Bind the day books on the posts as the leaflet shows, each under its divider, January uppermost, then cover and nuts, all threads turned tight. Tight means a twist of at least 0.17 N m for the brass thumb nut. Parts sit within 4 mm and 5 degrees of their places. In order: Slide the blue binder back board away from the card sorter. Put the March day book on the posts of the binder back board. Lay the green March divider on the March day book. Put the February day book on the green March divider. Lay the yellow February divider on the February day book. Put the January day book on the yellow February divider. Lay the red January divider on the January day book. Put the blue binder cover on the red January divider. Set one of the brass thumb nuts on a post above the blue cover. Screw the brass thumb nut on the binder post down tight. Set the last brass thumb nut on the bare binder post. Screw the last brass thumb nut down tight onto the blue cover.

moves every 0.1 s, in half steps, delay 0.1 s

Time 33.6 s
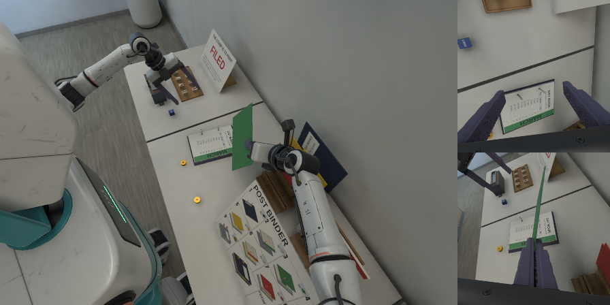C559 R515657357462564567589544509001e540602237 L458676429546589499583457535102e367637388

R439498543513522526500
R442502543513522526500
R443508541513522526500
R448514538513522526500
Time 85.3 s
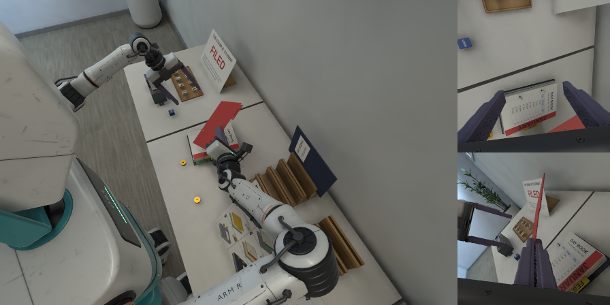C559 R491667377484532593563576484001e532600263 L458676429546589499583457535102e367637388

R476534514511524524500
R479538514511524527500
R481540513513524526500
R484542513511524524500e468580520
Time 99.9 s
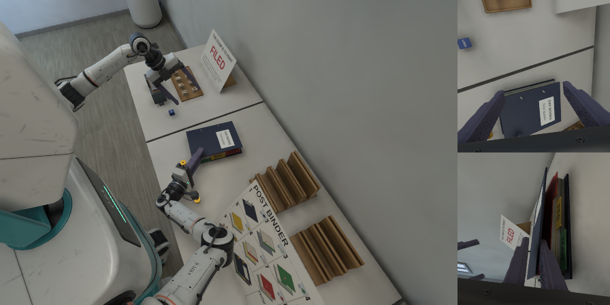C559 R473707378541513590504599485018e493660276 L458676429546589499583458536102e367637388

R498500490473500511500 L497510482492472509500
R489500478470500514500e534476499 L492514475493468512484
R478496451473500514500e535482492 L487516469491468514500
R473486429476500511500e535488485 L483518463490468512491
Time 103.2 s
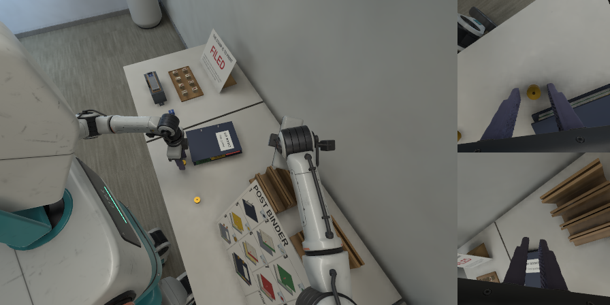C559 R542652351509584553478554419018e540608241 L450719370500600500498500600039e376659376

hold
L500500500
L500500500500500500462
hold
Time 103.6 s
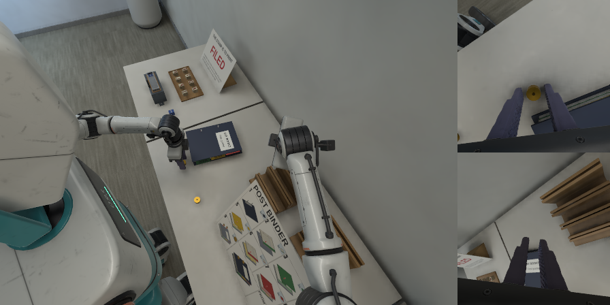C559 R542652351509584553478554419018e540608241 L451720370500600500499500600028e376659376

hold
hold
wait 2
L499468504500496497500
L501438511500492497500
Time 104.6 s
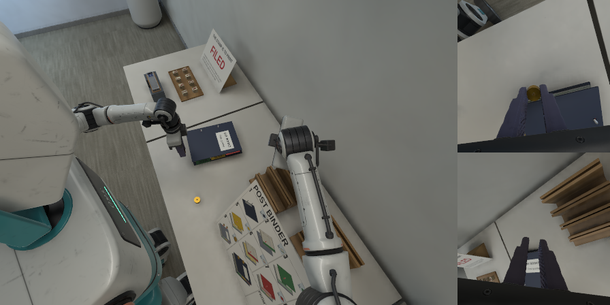C559 R542652351509584553478554419018e540608241 L452705378503600500481500598022e376654380

L554482570499464494500
L567486573500464497500
L574488571501462498500
L577490568502462501500
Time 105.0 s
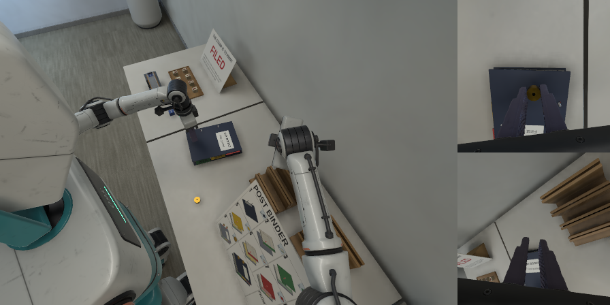C559 R542652351509584553478554419018e540608241 L465701394505600500454503589022e386652383

L574492561500464503500
L571492555500464503500
L562496551500464503500
L556504545502464504500
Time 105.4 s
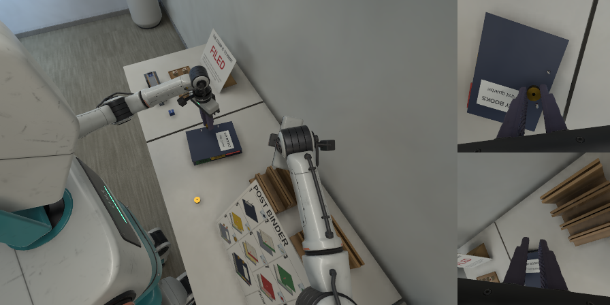C559 R542652351509584553478554419018e540608241 L480700407503600499431502572022e406647383

L543520535502470504500
L529532524503472503500
L514524514503452500500
R500500500 L503510505503428500500
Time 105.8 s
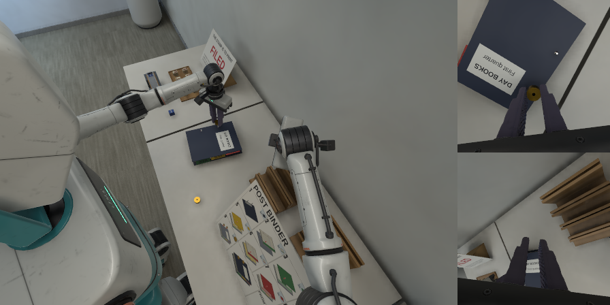C559 R542652351509584553478554419018e540608241 L488704414500600500415500552022e421640379

L499502502500416500500
L498500499500414500500
L500500500500414500500
L500502500500420500500
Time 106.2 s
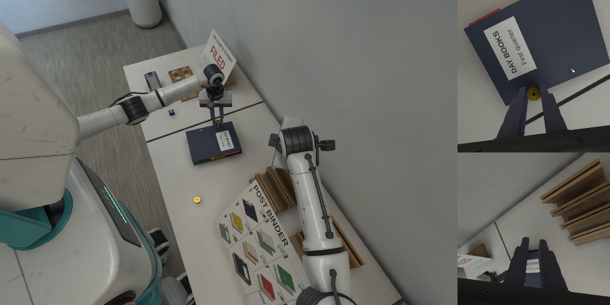C559 R542652351509584553478554419018e540608241 L488704414500600500400500492022e422642378

L501500498499452502500
L500500500502484501500
L500498500
L498500499500500500500
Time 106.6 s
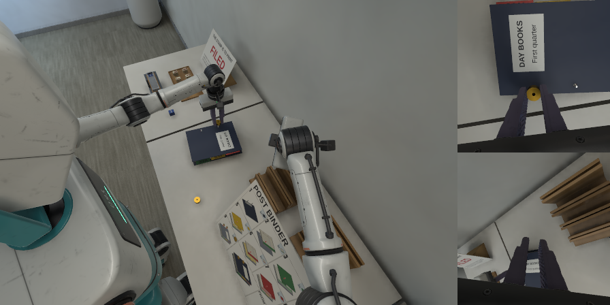C559 R542652351509584553478554419018e540608241 L488705414500600501407500463022e423642377

L500500500
L500508500
L500514500
L500516500
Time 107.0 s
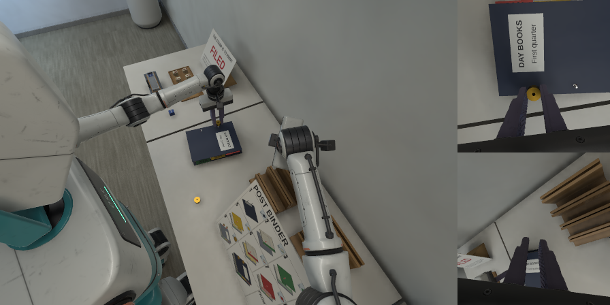C559 R542652351509584553478554419018e540608241 L488706414500600500407500463022e423643377

L500514500
L500512500
L500510500
L500512500
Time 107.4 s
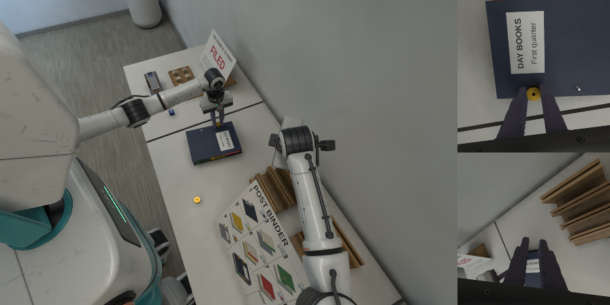C559 R542652351509584553478554419018e540608241 L488709414500600500407500463022e423643377

L500514500
hold
L500506500
hold
hold
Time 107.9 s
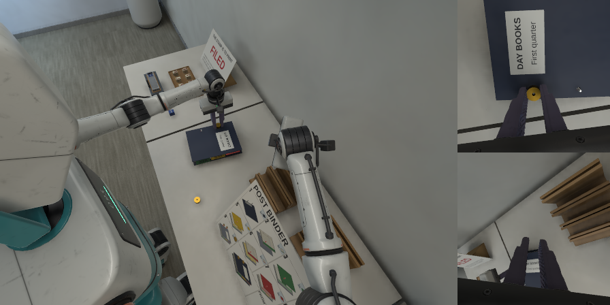C559 R542652351509584553478554419018e540608241 L488710414500600500407500463022e423643376

L500506500498544499500
L500506500498588499500
L500506500500604500500
L500506500500606500500
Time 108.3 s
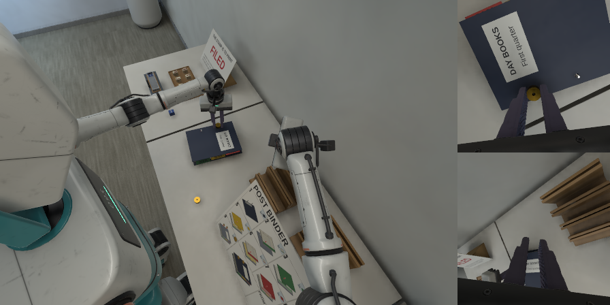C559 R542652351509584553478554419018e540608241 L488710414500600500400500504022e423643377

L500506500500608500500
L500506500500608500500
L500506500500606500500
L500506500500606500500
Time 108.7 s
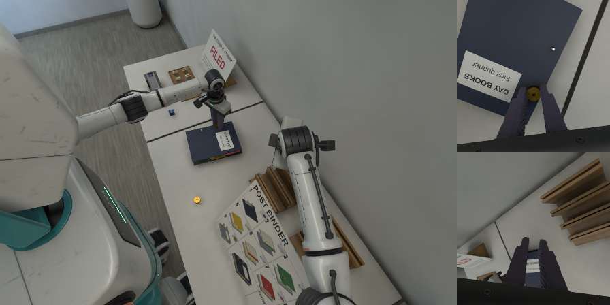C559 R542652351509584553478554419018e540608241 L488710414500600500433500574022e422640379

L500506500500608500500
L500506500500608500500e499498502
L500506500500606500500
L500506500500606500500
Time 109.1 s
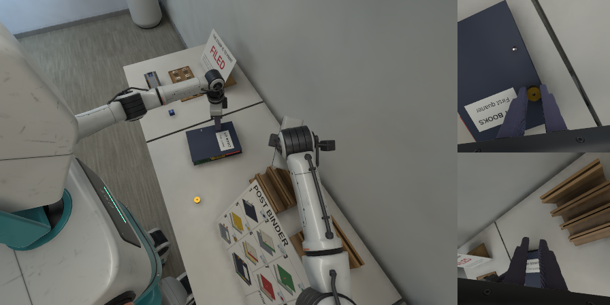C559 R542652351509584553478554419018e540608241 L488710414500600500507500600022e421639380

L500506500500608500500
L500506500500608500500
L500506500500608500500
L500506500500606500500
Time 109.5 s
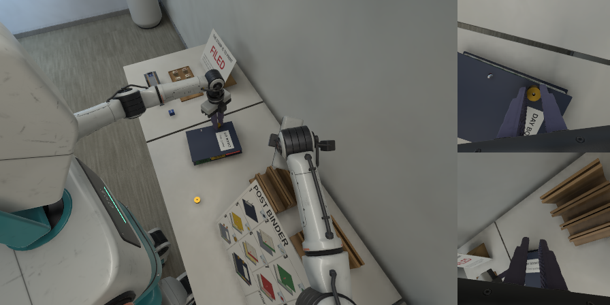C559 R542652351509584553478554419018e540608241 L488710414500600500576500565022e421637381

L500506500500606500500
L500506500500608500500e500500500
L500506500500608500500
L500506500500606500500
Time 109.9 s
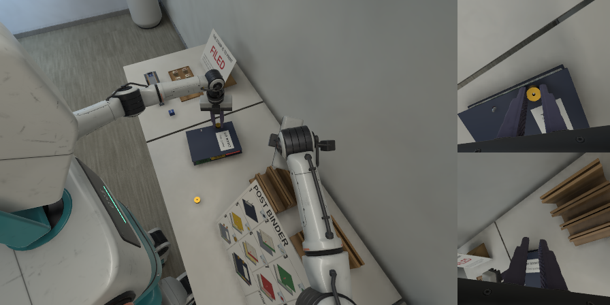C559 R542652351509584553478554419018e540608241 L488710414500600500600500490022e421636382

L500506500500606500500
L500506500500600500512
L500506500500564500500
L500506500500526500500
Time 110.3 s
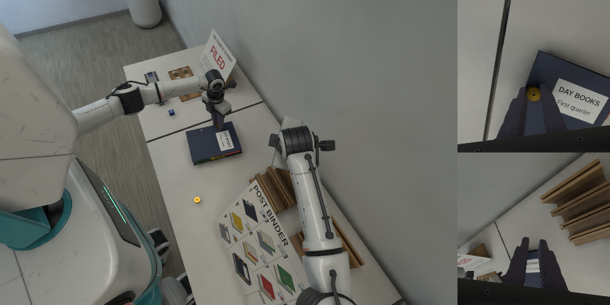C559 R542652351509584553478554419018e540608241 L488710414500600500567500426022e420634383

hold
hold
hold
hold
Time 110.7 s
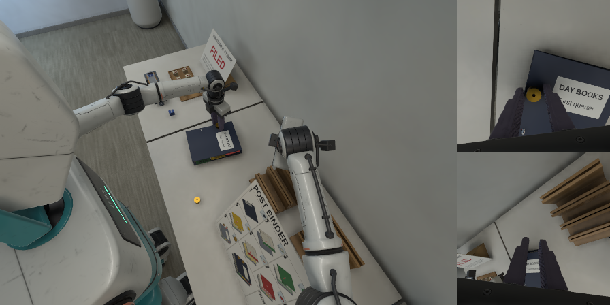C559 R542652351509584553478554419018e540608241 L488711414500600500563500423034e421634383

hold
hold
L498500499500456500500
L498500499500410500500
L500500500500396500500
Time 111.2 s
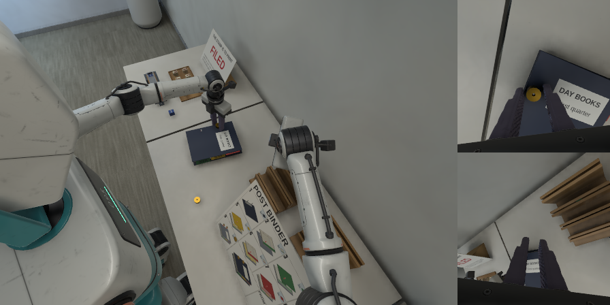C559 R542652351509584553478554419018e540608241 L488711414500600500579500439034e420634383

L502498501500396500500e504510493
L500498500500396500500
L500500500500396500500
L500500500500396500500
